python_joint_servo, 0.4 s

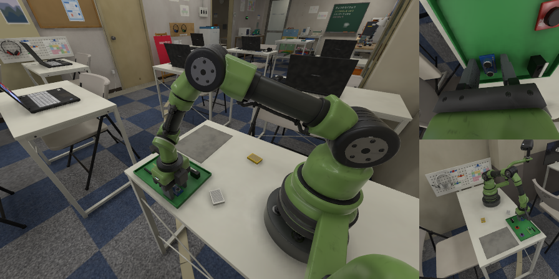R joints -21 65 90 -8 30 13, 331 125 15, 0 0 -100, 0 -100 0, 42. Camera 54 311 423, 50 -64 -58, -79 -61 0
arm.servo_j([-0.361, 1.129, 1.562, -0.133, 0.521, 0.228])
arm.gripper.move(0.042)

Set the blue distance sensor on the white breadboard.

arm.gripper.move(0.000)
